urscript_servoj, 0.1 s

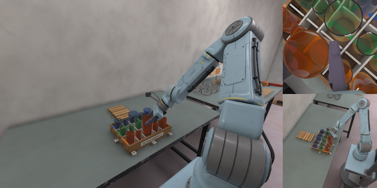R joints 69 43 52 136 68 14 28, 458 -60 120, 45 54 -71, 77 -64 0, 56. Torso joints 520. Base. Camera -4 315 476, 76 -54 -35, -58 -82 1
servoj([1.2012, 0.7505, 0.9149, 2.3759, 1.1830, 0.2370, 0.4952])
rq_move(57)
set_torso([0.520])
set_base([0.000, 0.000, 0.0000])

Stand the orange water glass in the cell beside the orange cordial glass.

servoj([1.2467, 0.8759, 0.9791, 2.3797, 1.3081, 0.1065, 0.3720])
rq_move(91)
